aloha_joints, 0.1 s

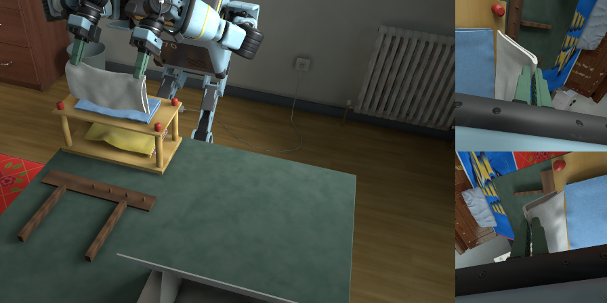R joints 141 19 -71 79 64 -97 -35, 673 -107 331, 64 -4 -77, -77 1 -64, 5. L joints 142 20 -73 79 67 -92 -35, 676 92 332, 64 -3 -76, 76 -1 64, 5. Torso joints 263. Base. Camera 1661 587 981, -75 -16 -65, -27 96 7
[2.480, 0.342, -1.273, 1.379, 1.177, -1.609, -0.618, 0.04, 2.461, 0.332, -1.240, 1.384, 1.114, -1.697, -0.603, 0.04, 0.263, 0.000, 0.000, 0.000]

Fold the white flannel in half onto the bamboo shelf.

[2.480, 0.343, -1.273, 1.380, 1.176, -1.609, -0.616, 0.00, 2.461, 0.332, -1.241, 1.385, 1.113, -1.697, -0.604, 0.00, 0.263, 0.000, -0.010, 0.005]
